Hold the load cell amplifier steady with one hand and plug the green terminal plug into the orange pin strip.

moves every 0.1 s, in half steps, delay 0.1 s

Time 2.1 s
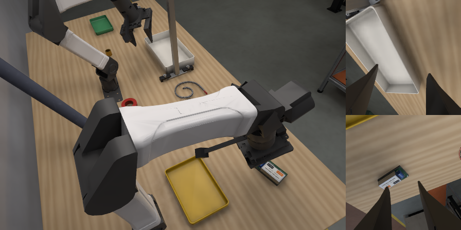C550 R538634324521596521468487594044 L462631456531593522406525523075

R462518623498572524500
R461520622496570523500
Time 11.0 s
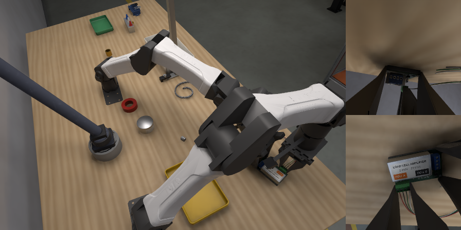C550 R569653321494600496430499571019 L556657329547567443579498562049

R499512497
R497516498498498503500
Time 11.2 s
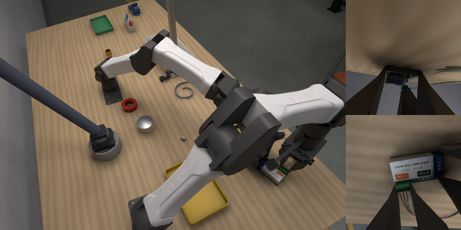C550 R570654321495600496428499569019 L556657329547567443579498562049

R495520497497498505500
R496528500497498505500
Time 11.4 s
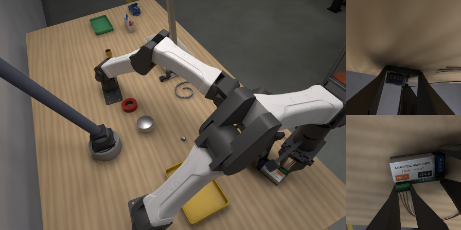C550 R569654321494600496427499569019 L556657329547567443579498562049

R495540497
R495542497
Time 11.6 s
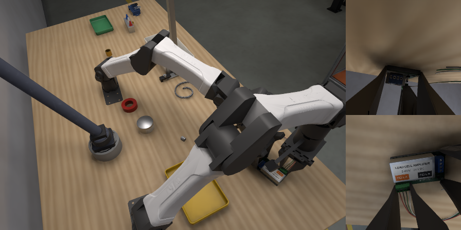C550 R569654321494600496427499569019 L556657329547567443579498562049

hold
R497542498
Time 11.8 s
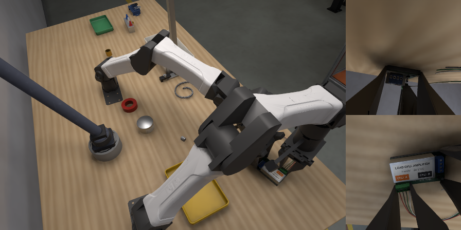C550 R569654321495600496428499569019 L556657329547567443579498562049

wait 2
R498520499498500503500
R500500500500500500500
R501492503501498498500
R503490499500500496500
R503488499
R503488499498502496500
